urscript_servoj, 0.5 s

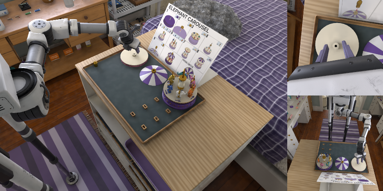R joints -73 97 100 91 104 62 -53, 813 310 67, 39 22 -90, 48 -88 0, 44. Torso joints 682. Base. Camera 364 -550 858, 32 53 -79, 86 -51 0
servoj([-1.2753, 1.6894, 1.7511, 1.5939, 1.8227, 1.0883, -0.9232])
rq_move(153)
set_torso([0.682])
set_base([0.000, 0.000, 0.0000])

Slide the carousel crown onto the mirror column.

servoj([-1.2735, 1.6753, 1.7630, 1.5917, 1.8386, 1.0772, -0.9288])
set_base([0.000, 0.000, 0.0002])
